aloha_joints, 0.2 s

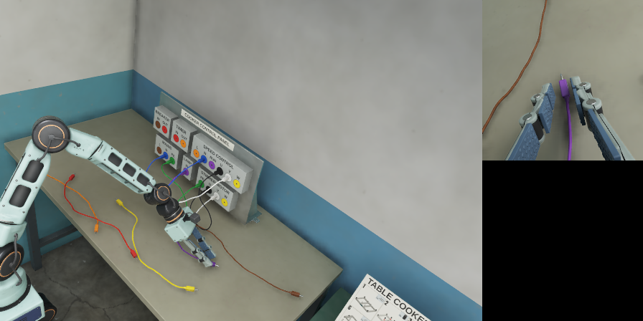R joints -23 32 -50 110 -26 16 70, 556 -306 30, 33 -63 -70, -88 -47 1, 26. Torso joints 150. Base. Camera -176 -845 1072, 68 47 -57, 66 -72 20
[-0.401, 0.564, -0.879, 1.920, -0.457, 0.281, 1.215, 0.19, 0.150, 0.000, 0.000, 0.000]

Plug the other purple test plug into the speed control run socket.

[-0.399, 0.566, -0.877, 1.921, -0.456, 0.279, 1.216, 0.19, 0.150, 0.000, 0.000, 0.000]
